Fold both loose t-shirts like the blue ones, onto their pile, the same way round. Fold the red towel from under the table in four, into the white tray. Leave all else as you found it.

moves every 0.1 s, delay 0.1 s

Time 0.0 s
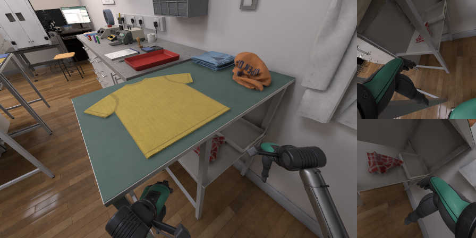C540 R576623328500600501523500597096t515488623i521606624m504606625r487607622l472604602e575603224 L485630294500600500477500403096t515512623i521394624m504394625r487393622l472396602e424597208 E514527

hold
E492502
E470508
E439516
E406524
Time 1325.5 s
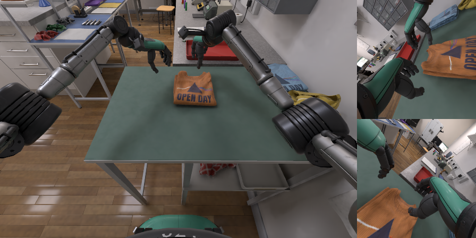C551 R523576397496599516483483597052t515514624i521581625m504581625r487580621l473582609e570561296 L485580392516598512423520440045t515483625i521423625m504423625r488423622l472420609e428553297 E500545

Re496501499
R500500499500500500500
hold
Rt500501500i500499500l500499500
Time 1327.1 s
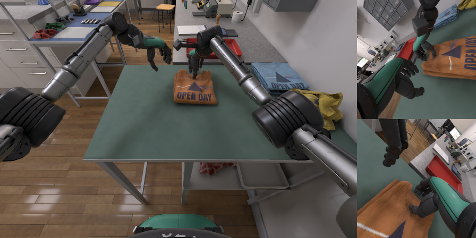C551 R520595399499600500485500599038t515520624i521573625m504574625r488575622l473577609e559557299 L485579392516598513423520440045t515483625i521423625m504423625r488423622l472420609e429554297 E500545

R500511499
L500500500
R501509500
hold
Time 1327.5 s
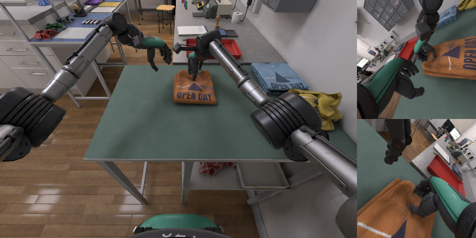C551 R520597400499600500484500599038t514521624i521574625m504574625r488575622l473577609e558558299 L485579392516598513423521440045t515483625i521423625m504423625r488423622l472420609e429554298 E500545

hold
Rt501498500
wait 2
Rt501500501i500498500m500498500r500498500l500498500
Rt501503500m500499500r500494500l500494500
Rt502510499i500495499m500498500
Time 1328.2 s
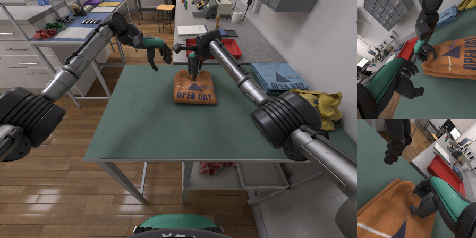C551 R520597400499600500484500599037t514521624i521573625m504573625r488574622l473575609e558558299 L485579392516598513423521440045t515483625i521423625m504423625r488423622l472420609e429554298 E500545

Rt502514498i500493499m500497500r500495500l500496500
Rt502515497m500497499l500498500
Rt502516497i500494499m500496499r500498500l500498500
Ri500495499m500496499r500497500l500497500
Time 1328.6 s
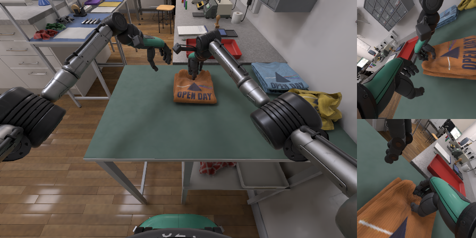C551 R520597399499600499484501599022t514530622i521565624m504569624r488567621l473570609e558558299 L485579392516598513423521440045t515483625i521423625m504423625r488423622l472420609e429554298 E500545

Rt502509499m500497500l500497500
Rt502508499i500497500m500497500r500497500l500497500
Rr500497500l500497500
R501507501t502509498i500497500m500497500r500497500l500497500
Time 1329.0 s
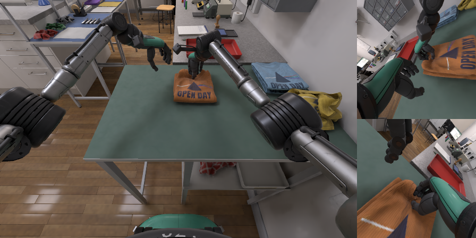C551 R520597399499600500484500599015t515533622i521561624m504566624r488564622l472567609e558558299 L485579392516598513423521440045t515483625i521423625m504423625r488423622l472420609e429554298 E500545

Rm500497500r500497500l500497500
Rt502510498i500497500m500497500l500497500
R500507501t502510497i500496499m500497499r500498500
Rt502512497i500495499m500497500r500498500l500498500
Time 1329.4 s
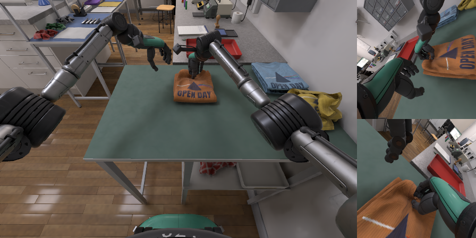C551 R520597399499600500484500599009t515536622i521559624m504563624r488561622l472563609e559559299 L485579392516598513423521440045t515483625i521423625m504423625r488423622l472420609e429554298 E500545

Rt502511497m500497500r500498500l500498500
R500505500t501507498i500496499m500497500r500498500l500498500
Rt501510497i499494498m500496499r500497500l500497500
Rt501509497
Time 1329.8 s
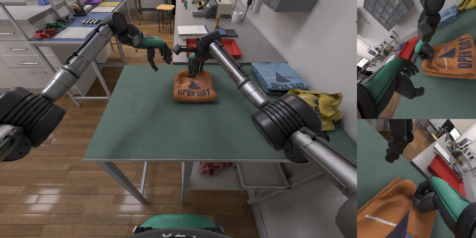C551 R520598399499600500484500599002t515542621i521557624m504560624r488558622l472560609e559559298 L485579392516598513423521440045t515483625i521423625m504423625r488423622l472420609e429554297 E500545

Rt502514494i499491497m500495498
Rt502513495r500498500l500499500
R501505499t503516493i500489496m500495498l500499500
Rt503517493
Ri500488496m501495499r500499500l500499500
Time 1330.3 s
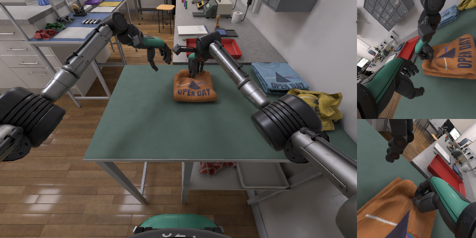C551 R520598399499600500484500599000t515543621i520557624m504558623r488556622l472558609e559559298 L485579392516598513423521440045t515483625i521423625m504423625r488423622l472420609e429554297 E500545

Rt503517493r500499500l500498500
Rt503518492i499487495m501494498r500498500
Ri499486495m500494498l500498500
Rr500498500
hold
Rt503519491i500485494l500499500
Rm500494497r500499500
Rm500494498
hold
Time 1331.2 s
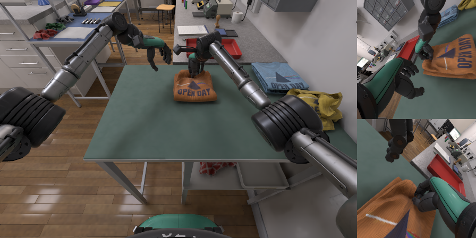C551 R520597399499600500484499599000t516544621i522557625m504556624r487553622l472555609e559559298 L485579392516598513423521440045t515483625i521423625m504423625r488423622l472420609e429554297 E500545

hold
Rt502520491r500499499l500499500
hold
Rm501494497r500499500
R500502499r500499500
R500497498501500500500
R500493498
R500490498501500500500i497484494
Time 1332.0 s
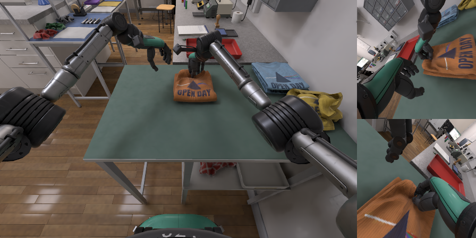C551 R520596398499600501484499599000t516545622i523557625m504555624r487552622l472554609e560560297 L485580392516598512423520440045t515483625i521423625m504423625r488423622l472420609e429554297 E500545

R500488499502500500500
R501488499502500500500
R501489499502500500500m500495498r500499500l501499500
R500490499
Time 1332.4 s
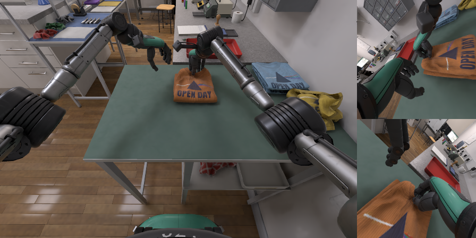C551 R520592398499600503484497599000t515544622i520557625m504554624r487552622l472553609e562560297 L485579392516598513423521440045t515483625i521423625m504423625r488423622l472420609e429554297 E500545

R500493499
Rm500495498
Ri500484494
Rt504520491
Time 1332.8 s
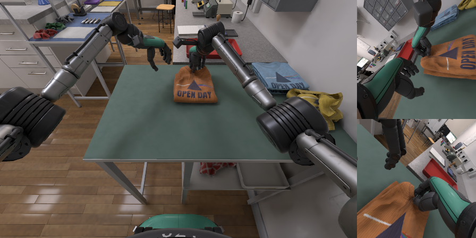C551 R521589398499600504484495599000t515544622i520557625m504554624r487551622l473553609e562560297 L485579392516598513423520440045t515483625i521423625m504423625r488423622l472420609e429554297 E500545

Rt503521490
Rt503521490i498483493m501494498r500499500l500499500
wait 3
R500496498501500501500t504522490
R500492497
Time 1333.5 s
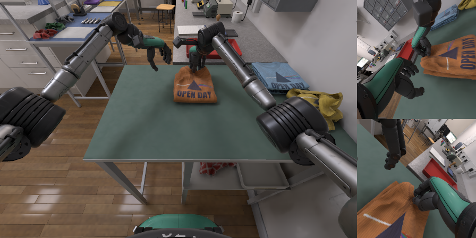C551 R520589398499600505484495599000t515544622i520557626m504553624r487550622l473552609e563561297 L485579392516598513423520440045t515483625i521423625m504423625r488423622l472420609e429554297 E500545

R500490497501500500500
R500490497r500499500l500499500
R500491497501500500500i500482493m500494497
R500491497
